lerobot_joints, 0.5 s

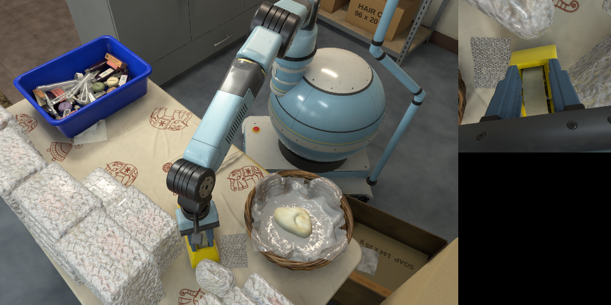R joints -72 62 -12 50 21 60 131, 490 860 111, -6 21 -98, 96 28 0, 34. Camera 428 1258 1003, -1 -61 -79, -100 0 1
{"j1.pos": -71.9, "j2.pos": 61.5, "j3.pos": -12.0, "j4.pos": 50.5, "j5.pos": 21.4, "j6.pos": 60.3, "j7.pos": 131.1, "grip.pos": 37}

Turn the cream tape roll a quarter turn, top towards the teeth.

{"j1.pos": -72.1, "j2.pos": 61.9, "j3.pos": -12.2, "j4.pos": 50.2, "j5.pos": 21.1, "j6.pos": 60.4, "j7.pos": 131.4, "grip.pos": 37}
